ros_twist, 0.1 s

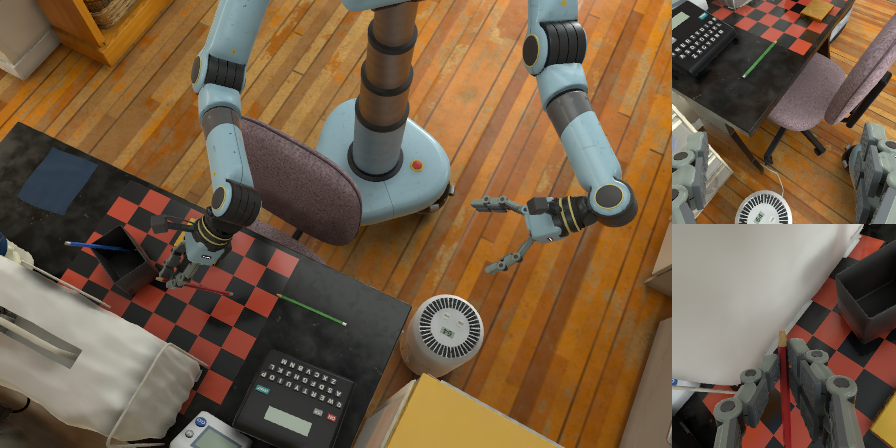R 492 -610 171, 20 -71 -67, -96 0 -29, 6. L 587 -31 219, -17 -80 -57, -98 21 0, 104. Camera 851 -388 1153, -36 10 -93, 27 96 0

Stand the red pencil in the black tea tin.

right_twist: {linear: {x: -0.090, y: -0.164, z: 0.153}, angular: {x: -0.90, y: 0.08, z: 0.54}}
right_gripper: {position: 0.000}
left_twist: {linear: {x: 0.000, y: 0.000, z: 0.000}, angular: {x: 0.00, y: 0.00, z: 0.00}}
left_gripper: {position: 0.104}
